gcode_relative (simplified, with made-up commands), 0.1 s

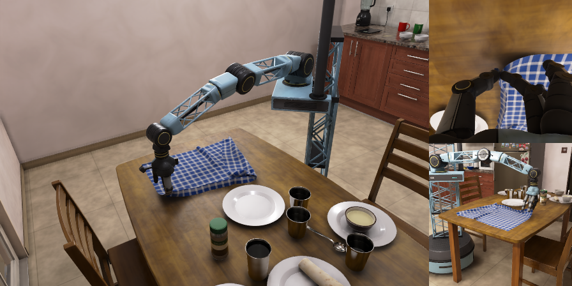R 558 803 83, 1 0 -100, 60 -80 0, 0, tips 0 -13 174, 30 95 176, 0 9 176, -30 95 176. Camera 0 1835 968, 26 -83 -50, -96 -27 -5

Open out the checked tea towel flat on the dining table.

G91 G1 X-1.3 Y4.8 Z-9.1 A0.7 B-0.6 C0.9 S0.0
